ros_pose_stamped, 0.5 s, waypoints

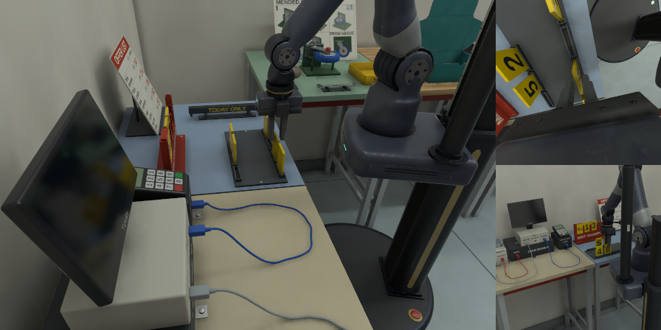R 370 123 82, -1 0 -100, -96 -28 1, 19. Base. Camera 350 898 533, 10 -81 -58, -99 -13 1
pose: {position: {x: 0.3701, y: 0.1234, z: 0.0823}, orientation: {x: 0.801, y: -0.599, z: -0.003, w: 0.003}}
gripper: {position: 0.0189}
base: {forward: 0.0000, left: 0.0000, turn_left: 0.000}

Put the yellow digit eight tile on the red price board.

pose: {position: {x: 0.3700, y: 0.1233, z: 0.0735}, orientation: {x: 0.801, y: -0.599, z: -0.003, w: 0.002}}
